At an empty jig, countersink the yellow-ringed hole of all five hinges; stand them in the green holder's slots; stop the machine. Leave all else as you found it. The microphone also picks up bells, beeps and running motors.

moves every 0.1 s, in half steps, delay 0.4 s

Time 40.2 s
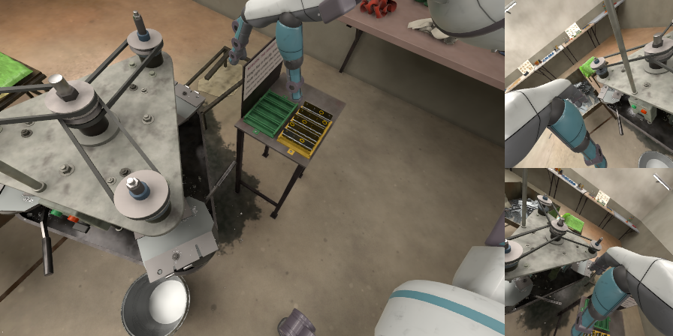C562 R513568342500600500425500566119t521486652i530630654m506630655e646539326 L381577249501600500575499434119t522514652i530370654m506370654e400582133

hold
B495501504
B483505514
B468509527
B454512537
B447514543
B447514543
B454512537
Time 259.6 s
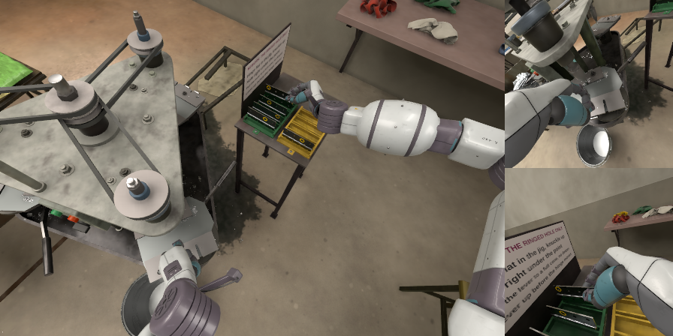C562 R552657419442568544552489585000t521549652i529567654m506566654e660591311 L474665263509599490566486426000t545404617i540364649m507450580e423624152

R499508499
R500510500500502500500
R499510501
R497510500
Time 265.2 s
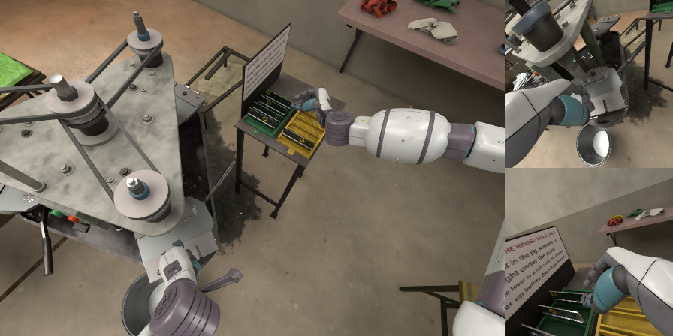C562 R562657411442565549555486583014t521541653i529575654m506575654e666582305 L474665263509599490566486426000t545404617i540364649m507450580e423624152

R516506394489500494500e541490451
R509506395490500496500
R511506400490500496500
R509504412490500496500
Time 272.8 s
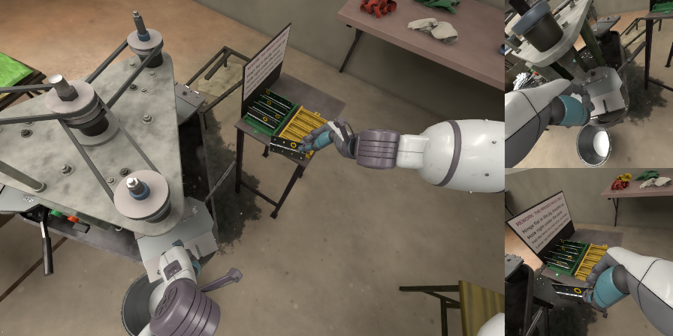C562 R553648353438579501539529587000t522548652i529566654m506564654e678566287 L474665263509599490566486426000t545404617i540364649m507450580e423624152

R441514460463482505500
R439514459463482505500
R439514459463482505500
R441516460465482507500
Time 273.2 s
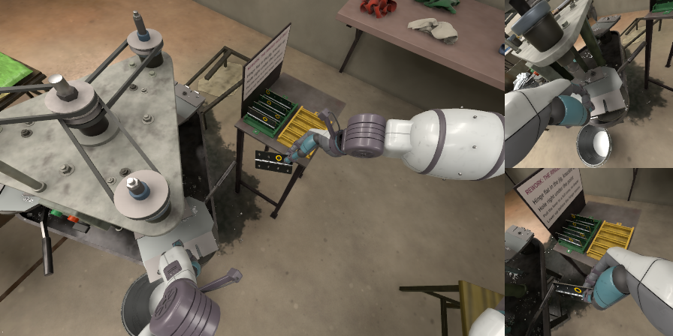C562 R541651344437573474527552581000t522548652i529566654m506564654e673573296 L474665263509599490566486426000t545404617i540364649m507450580e423624152

R441516460465484507500
R441520460463484505500
R441522463465482504500
R439524467465482507500
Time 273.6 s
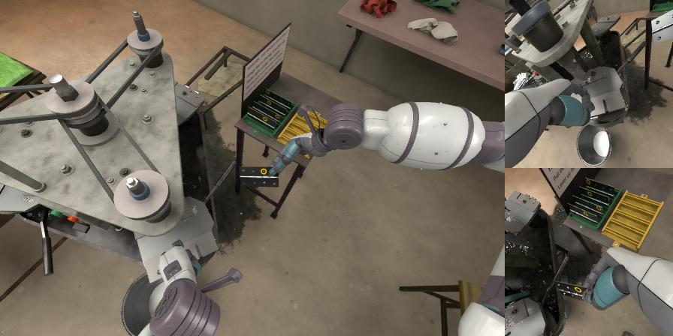C562 R529654335439561450516572568000t522548652i529566654m506564654e666584306 L474665263509599490566486426000t545404617i540364649m507450580e423624152

R439526470465482507500
R441530471465484507500
R442534473465484504500
R441538477463484505500
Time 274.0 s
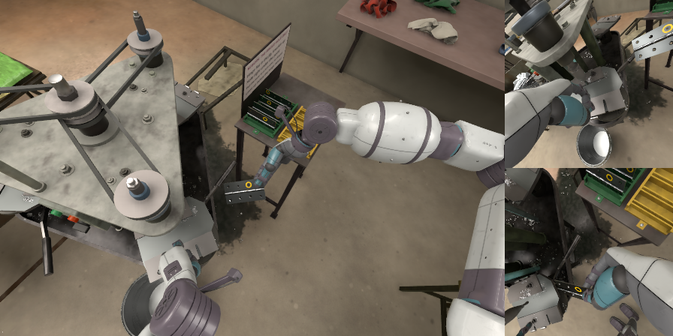C562 R517658326445544429507587549000t522548652i529566654m506564654e655599315 L474665263509599490566486426000t545404617i540364649m507450580e423624152

R441542480465482507500
R441546483465482507500e418582522
R444548485466484505500
R448542487469486505500
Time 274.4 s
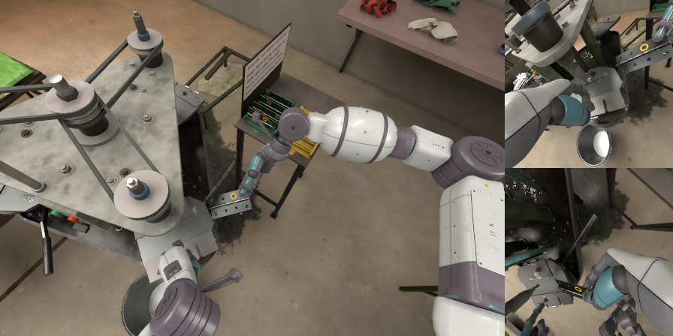C562 R505663320453523415499597526000t522548652i529566654m506564654e641615323 L474665263509599490566486426000t545404617i540364649m507450580e423624152

R456538490473488504500
R468528493480492503500
R479518496486494503500
R490508496
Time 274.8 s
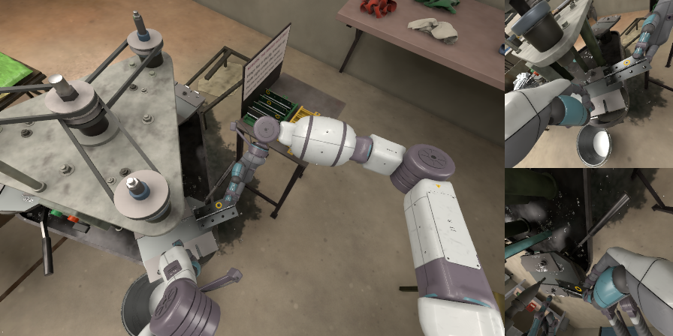C562 R494672316463500407494600502000t522548652i529566654m506564654e624632326 L474665263509599490566486426000t545404617i540364649m507450580e423624152

hold
Rt501518494i500489496m500496499
hold
hold
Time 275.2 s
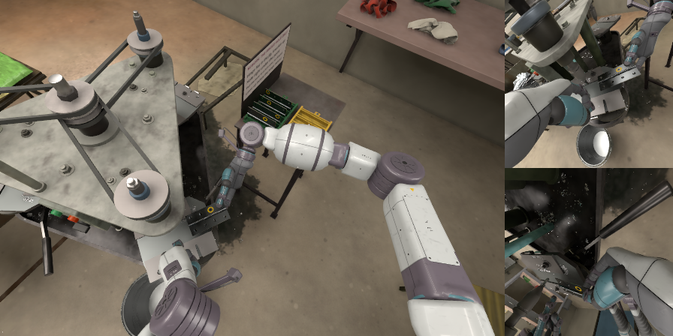C562 R489676315467489406493599491000t522548652i529566654m506564654e616640326 L474665263509599490566486426000t545404617i540364649m507450580e423624152

hold
hold
hold
hold
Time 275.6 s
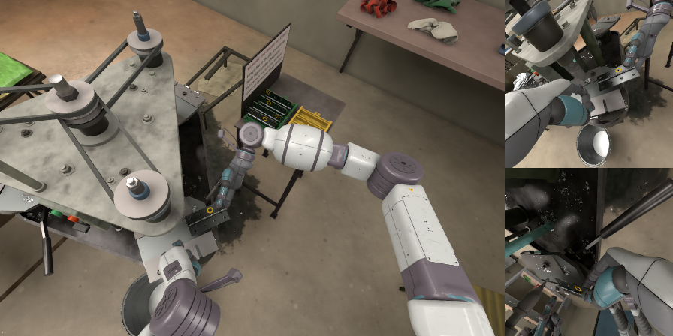C562 R489676315467489406493599491000t522548653i530566654m506565654e616639326 L474665263509599490566486426000t545404617i540364649m507450580e423624152

hold
hold
hold
hold
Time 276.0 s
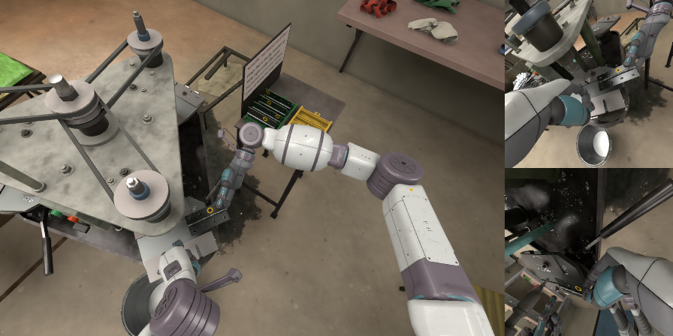C562 R489676315467489406493599491000t522548653i530566654m506565654e616639326 L474665263509599490566486426000t545404617i540364649m507450580e423624152

hold
hold
hold
hold
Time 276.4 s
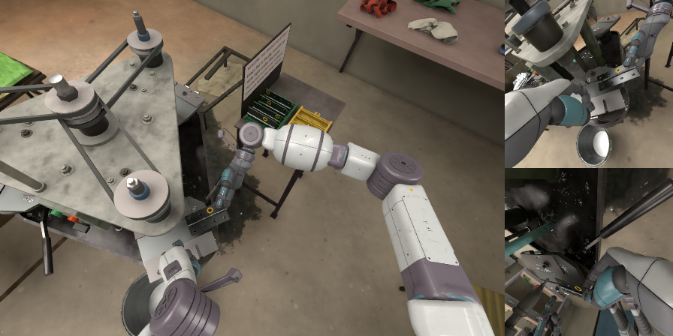C562 R489676315467489406493599491000t522548653i530566654m506565654e616639326 L474665263509599490566486426000t545404617i540364649m507450580e423624152

hold
R496502501504498501500 L511504509503502503500
R492504500511496503500 L527510519507504504500
R490506499514496503500 L549518530511510509500e511512534
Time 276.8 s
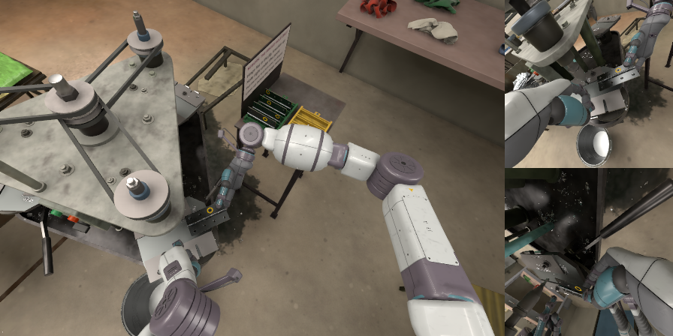C562 R489676315467489406493599491000t522548653i530566654m506565654e616639326 L474665263509599490566486426000t545404617i540364649m507450580e423624152

R492508497514496503500 L565524540517512511500e517514545
R496514499510498501500 L576526549520516514500e521518555
R497520500 L580528553520516514500e525524560
R499524499 L579530551520516514500e528524560
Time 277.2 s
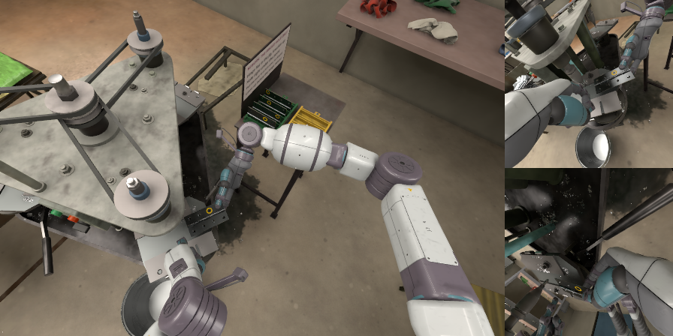C562 R488677314469495405492600497000t522548653i530566654m506565654e615639326 L478667267506600494564491424000t545404617i540364649m507450580e425625156

R499522499 L575528547520514511500e529528553
R500516500 L563524539518512510500e527524544
R500508500501500501500t501517493m500494497 L548518531514510509500e521518536
R500502500501496501500 L532512521510508507500e514510523
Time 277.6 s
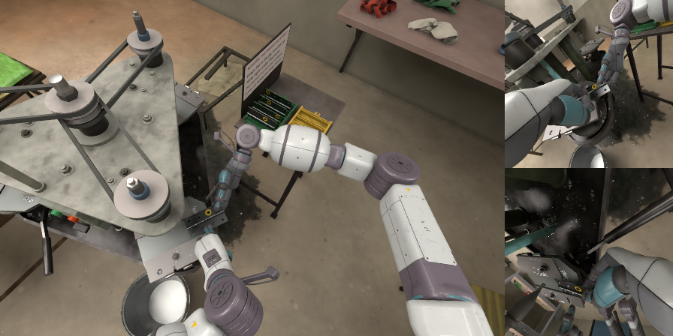C562 R488681314470499404491600501000t522548653i530566654m506565654e614640326 L493672278496600507555508417000t545404617i540364649m507450580e429629168

R499500499500494500500 L521508513506506503500e510510513
R497498500 L508504506e504504504
hold
L500500500
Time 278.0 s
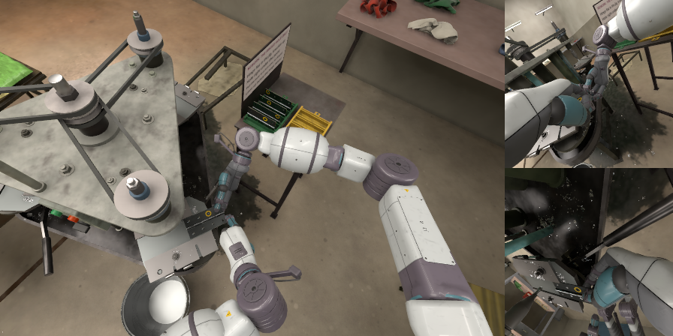C562 R488683314471499404490600502000t522548652i530566654m506564654e614641326 L504676285490598517548519415000t545404617i540364649m507450580e434633176

hold
hold
hold
hold
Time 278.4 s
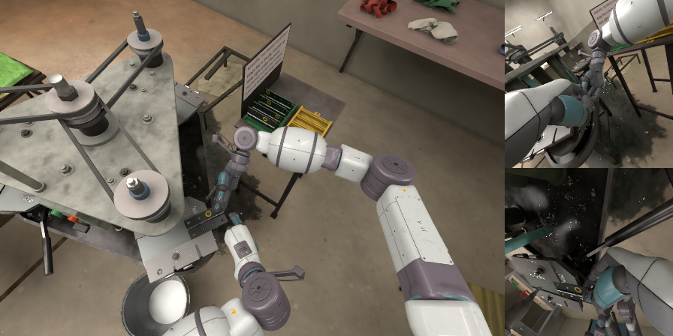C562 R487683314473499404491600501000t522548652i530566654m506564654e612642326 L505677286490598518547521414000t545404617i540364649m507450580e434633177

hold
hold
R500500500
hold
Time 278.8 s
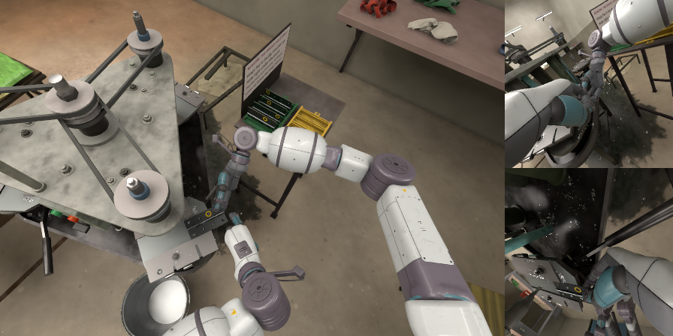C562 R487683314473499404491600501000t522548652i530566654m506564654e612642326 L505677286490598518547521414000t545404617i540364649m507450580e434633177

hold
hold
hold
Rt500509497i500494498m500498499 L497504506
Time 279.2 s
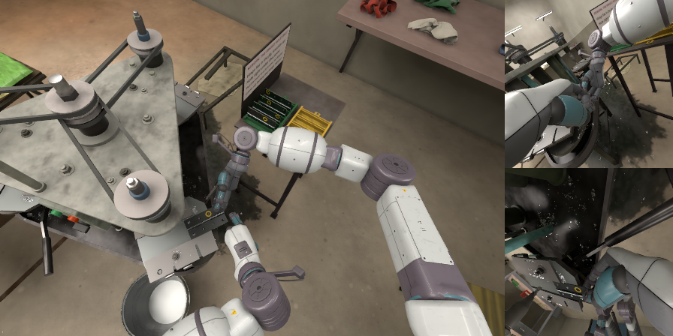C562 R487683314473499404491600501000t522548652i530566654m506564654e612642326 L505677286490598518547521414000t545404617i540364649m507450580e434633177

Rt501500500i500499500m500499500 L496508510
Rt500499500i500501500m500501500 L493510513
L493510513
Rt500500499i500501500m500501500 L493510513
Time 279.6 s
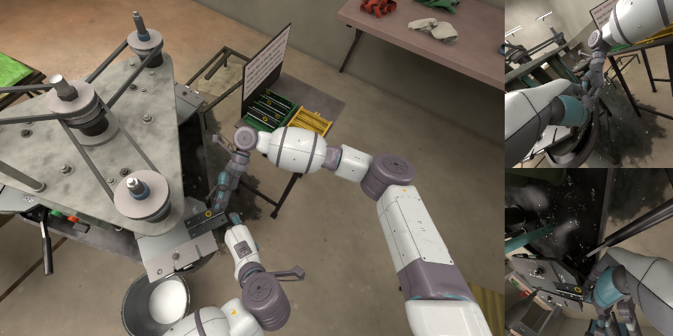C562 R487683314473499404491600501000t522548652i530566654m506564654e612642326 L505677286490598518547521414000t545404617i540364649m507450580e435633177

Rt500499500i500501500m500502500 L496510513
Rt500495500i500505500m500506500 L496510513
Rt500493501i500508500m500510500 L493510513
Rt500495501i500507500m500508500 L489510508
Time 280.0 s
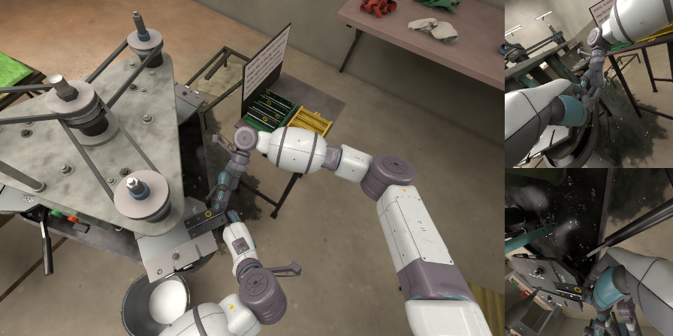C562 R487683314473499404491600501000t522546653i530568654m505566655e612642326 L503679289490598518547520414000t545404617i540364649m507450580e435635177

R501500504i500503500 L484508501
R508500520t500501500 L473504493e487494479
R517496540501500499500t500501500 L461502483e479490464
R517488554511502494500 L448500476e473490450
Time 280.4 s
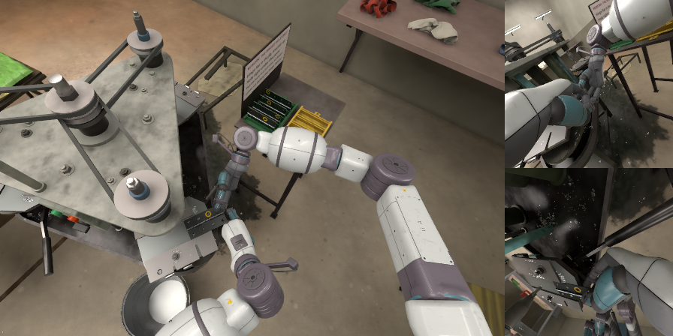C562 R487683314473499404491600501014t522540653i530575654m505574654e612642326 L502681291490598518547520414000t545404617i540364649m507450580e436636177

R511478554520504489500 L442500470e472492443
R498470541527506485500 L437498470e472490440
R491472525528508480500 L437500470e475494438
R487472515530508482500 L439500473e478492440
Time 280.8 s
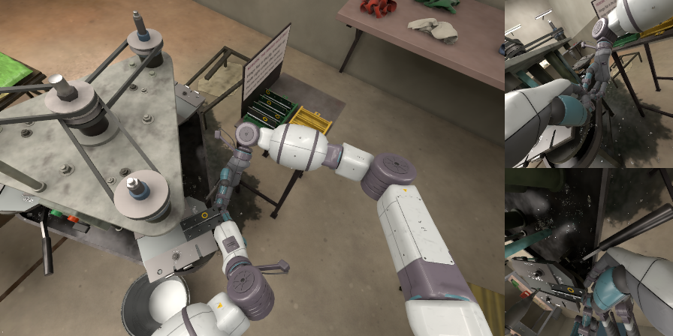C562 R490682321472502404492600504014t522541653i530575654m505576654e612640327 L495682288490598518547520414000t545404617i540364649m507450580e432635171

R487472513530508482500 L445500476e482492448
R489476511526506483500 L456500481e486492460
R490480510521506487500 L470500487e492496472
R493488507514504492500 L483502494e496498484
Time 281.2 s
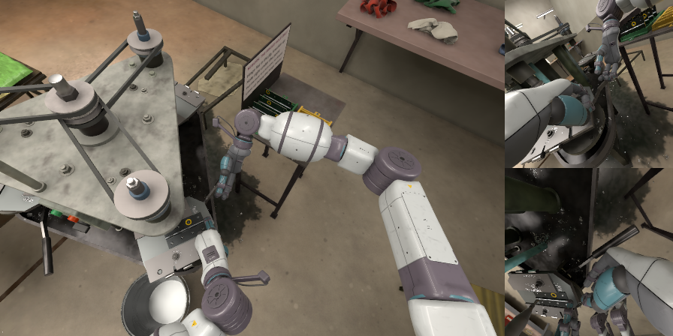C562 R489677328469523408505597523014t522541653i530575654m505576654e611634328 L482682282490598518547521414000t545404617i540364649m507450580e427633158

R496490504509502494500 L493500499e497498494
R497496503504500496500 L499500499
L499500499
hold
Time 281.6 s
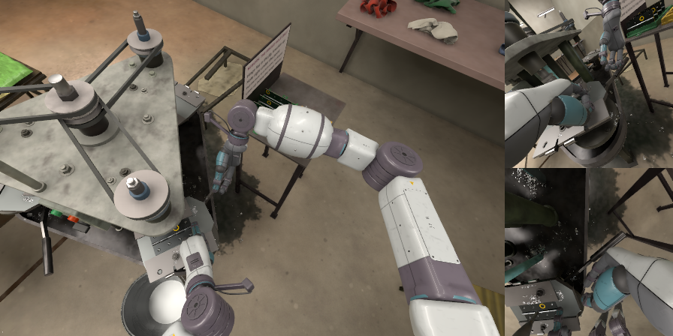C562 R487674330468540414515592537014t522541653i530575654m505576654e609630329 L475682280490598518547521414000t545404617i540364649m507450580e425632152

hold
hold
hold
hold
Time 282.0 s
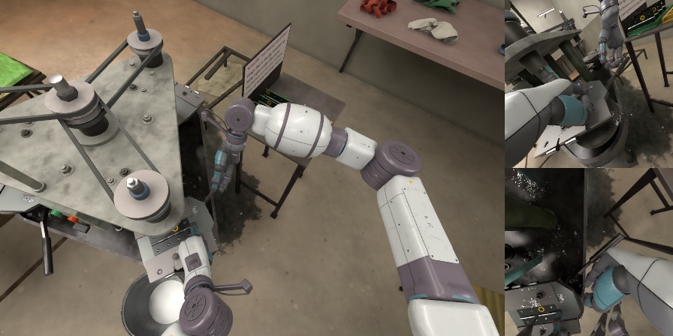C562 R486674331469542415516591539014t522541653i530575654m505576654e608630330 L475682279490598518547521414000t545404617i540364649m507450580e424632152

hold
hold
hold
hold
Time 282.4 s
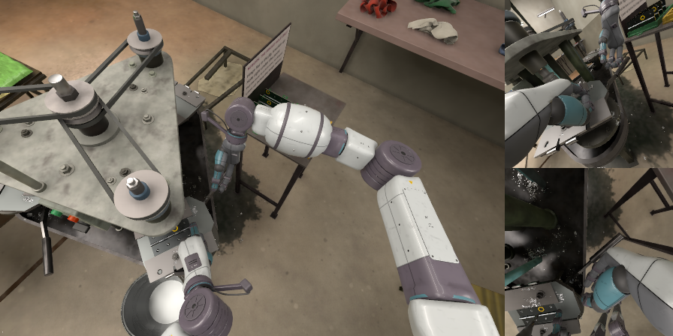C562 R486674331469542415516591539014t522541653i530575654m505576654e608630330 L475682279490598518547521414000t545404617i540364649m507450580e424632152

hold
hold
hold
Rt500502500m500498500 L504500501
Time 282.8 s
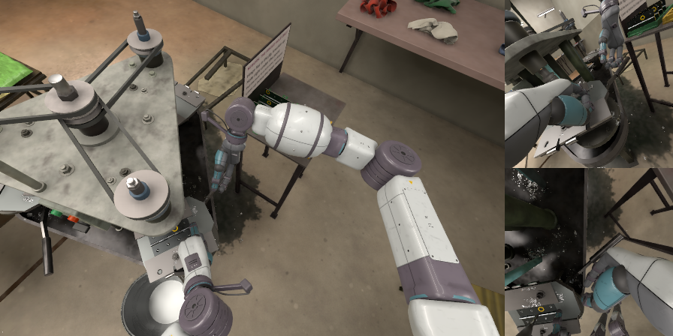C562 R486674331469542415516591539014t522541653i530575654m505576654e608630330 L475682279490598518547521414000t545404617i540364649m507450580e424632152

R501500501t500505500i500496500m500495500 L508496503
R504502513507502499500t500505500 L513482496494500497500
R508506526513502496500t500505500i500496500m500495500 L510468485489500494500
R514510543521502493500t500505500i500495500m500495500 L499460470484500493500
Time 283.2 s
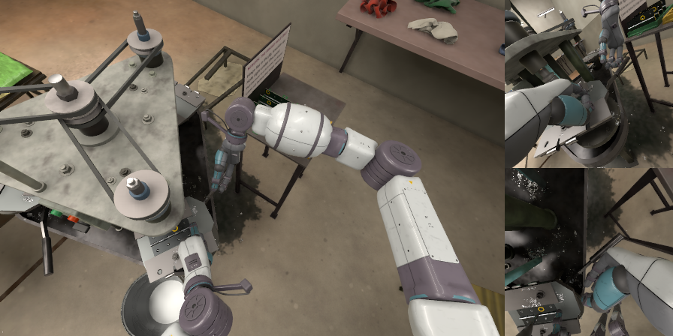C562 R486674331469542415516591539014t522541653i530575654m505575654e608630330 L475682279490598518547521414000t545404617i540364649m507450580e424632152

R519516557528504489500t499505500m500495500 L481460457487500493500e486456469
R522518565534506486500t499505500i500495500m500495500 L457468445489500494500e479460439
R522520568535506485500t500502499i500499499m500499499 L437474439493500496500e479470419
R521520567534504486500t501508497i500494498m501497498 L423486447e484482415
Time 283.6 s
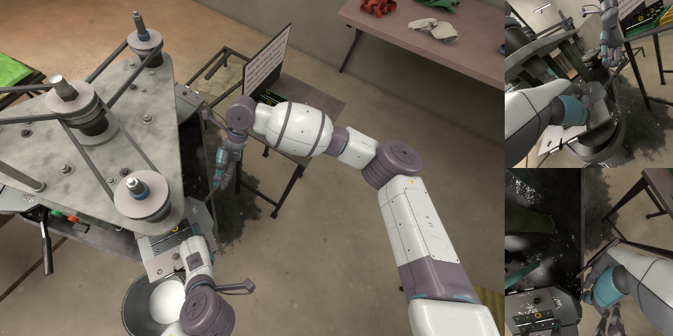C562 R488675336469549419519587546002t522547654i530570655m505569655e609629330 L477677276493599512548514413000t545404617i540364649m507450580e424628152

R519522562533504488500t502516494i500490496m501494497 L414490464e488486422
R517534548526502492500t502520492i499486495m501493497 L418498480e493492439
R512544533517502494500t501512496i499491497m500496499 L428502490e496500453
R508546520t501504499i500496499m500500501 L446504497501500501500e499498470
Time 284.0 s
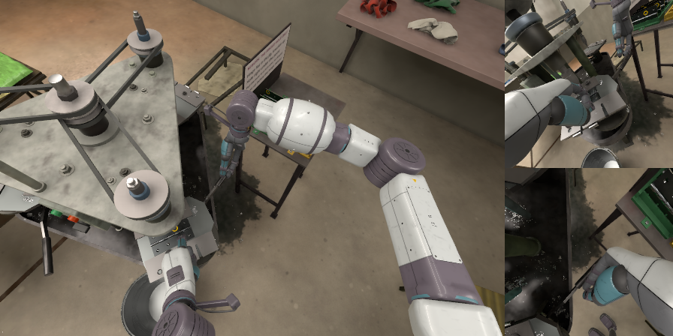C562 R493679350472569434528572563000t521551653i530567654m506565654e609627330 L466671265496600507548508413000t545404617i540364649m507450580e420621138

R506542511t501501500i501499500m500501501 L462504498
R504546507t500502499 L480500500
R503554506t500503499m499505502
R501558504
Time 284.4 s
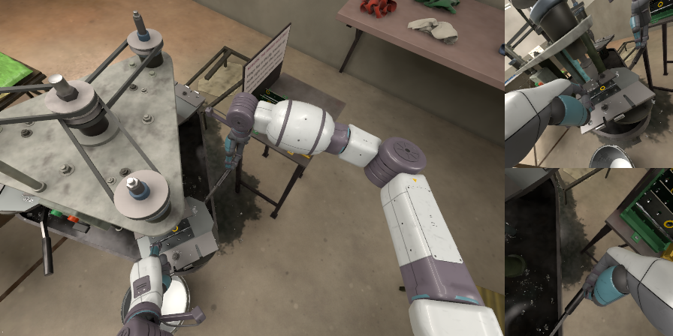C562 R496687358474578443532562571000t521552653i529565654m506559652e609627330 L451671262496600507548508413000t545404617i540364649m507450580e419620128

R500554503i500502501
R501552501t500504498
R500544500t500503498i500503501 L499502501
R501534499
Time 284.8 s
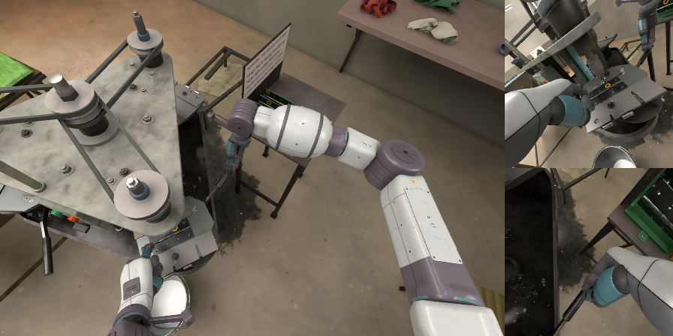C562 R496694359474578444532562572000t521549653i530563654m506558652e609630330 L449671262496600508548509413000t545404617i540364649m507450580e419620126

hold
Ri501504501
Ri501505501
Rt500503499m500504502
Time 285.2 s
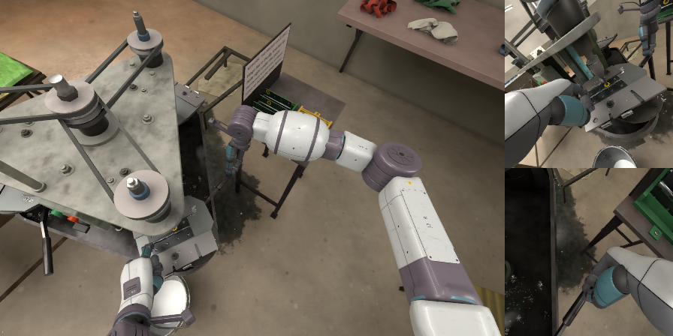C562 R496700360474578444532562572000t521549653i530562653m506559652e609632329 L449671262496600508548509413000t545404617i540364649m507450580e419620126

hold
Ri500504502
hold
hold
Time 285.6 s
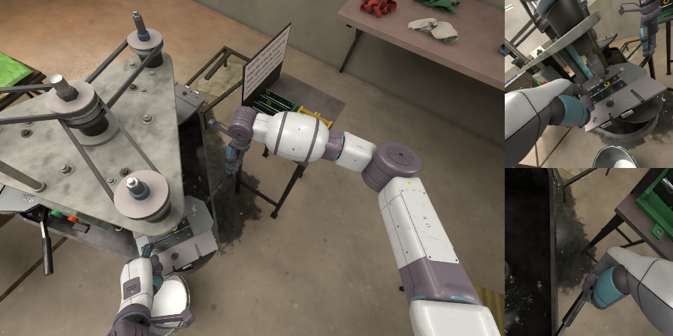C562 R496700360474579444532562572000t521549652i531563653m506559652e609632329 L449671262496600508548509413000t545404617i540364649m507450580e419620126

hold
hold
hold
hold
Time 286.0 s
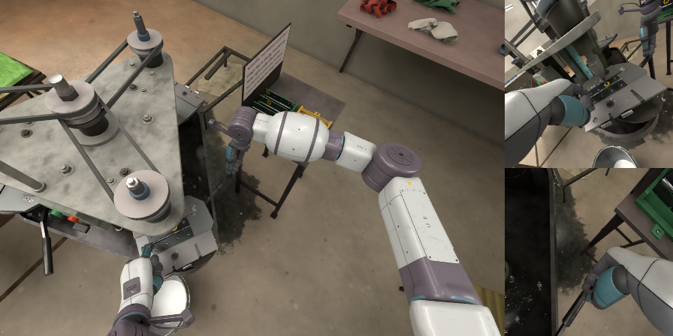C562 R496700360474579444532562572000t521549652i531563653m506559652e609632329 L449671262496600508548509413000t545404617i540364649m507450580e419620126

hold
R500526497 L487502496
R500540497 L473502490
R500542497 L469502488
